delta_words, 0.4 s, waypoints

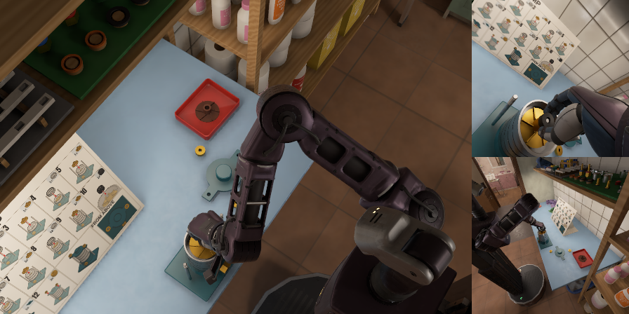R -65 1142 309, 0 100 0, -72 0 69, 20, tips 12 22 104, 20 55 105, 5 54 106, -9 35 47, -18 35 43. Base. Camera 1305, 1 91 41, 100 -1 0

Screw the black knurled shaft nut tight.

R left 1 down 1 near 1 ccw 38 open 10t500495500i500505500m500505500r501499501l501499501 B500500500
